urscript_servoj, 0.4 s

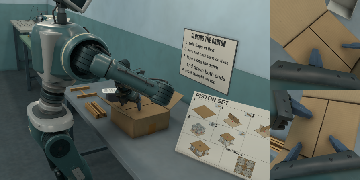R joints 64 31 -99 123 -150 72 71, 374 -16 126, 44 27 -86, 51 -86 -1, 93. L joints 42 32 -61 107 -132 69 8, 459 40 129, 30 -41 -86, -80 -60 0, 0. Torso joints 451. Base. Camera -314 -1158 733, 49 79 -36, 86 -51 5
servoj([1.1122, 0.5347, -1.7198, 2.1515, -2.6181, 1.2653, 1.2351]) # right
rq_move(38) # right
servoj([0.7361, 0.5582, -1.0676, 1.8687, -2.3080, 1.2117, 0.1456]) # left
rq_move(255) # left
set_torso([0.451])
set_base([0.000, 0.000, 0.0000])

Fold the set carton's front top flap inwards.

servoj([1.1076, 0.5381, -1.7240, 2.1429, -2.6147, 1.2564, 1.2311]) # right
servoj([0.7746, 0.6996, -0.9959, 1.8055, -2.1581, 1.0002, -0.2099]) # left
set_base([0.000, 0.000, -0.0001])
